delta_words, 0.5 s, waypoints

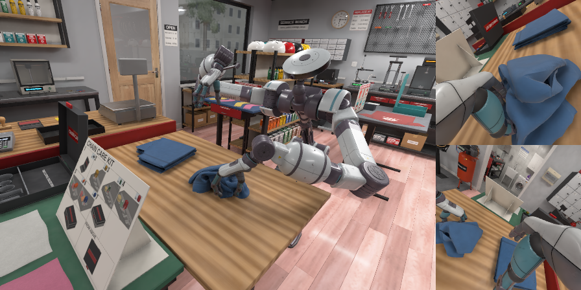R -34 249 1127, 0 100 0, -70 0 -72, 119, tips 21 -14 152, 30 130 154, 6 130 155. L 70 550 788, 0 100 0, 100 0 -4, 48, tips 20 -23 153, 30 -91 155, 6 -92 155. Base. Camera 572, 2 39 92, 100 -5 0

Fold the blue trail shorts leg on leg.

R near 1 L down 3 tipaway 0 close 15t501494500i500510500m500510500 B500500500
